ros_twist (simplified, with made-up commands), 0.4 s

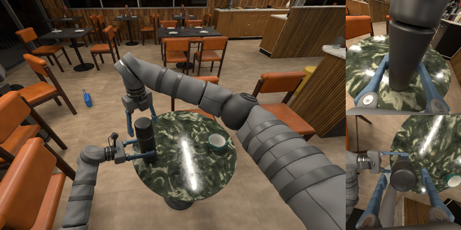R 503 157 249, 0 0 -100, 70 -71 0, 104. L 504 153 98, 45 -85 -26, -88 -47 0, 75. Camera 103 6 683, 74 5 -67, 7 -100 0

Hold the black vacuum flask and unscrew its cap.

right_twist: {linear: {x: -0.001, y: -0.002, z: -0.026}, angular: {x: 0.00, y: 0.00, z: -0.03}}
right_gripper: {position: 0.104}
left_twist: {linear: {x: 0.000, y: 0.000, z: 0.000}, angular: {x: 0.00, y: 0.00, z: 0.00}}
left_gripper: {position: 0.066}
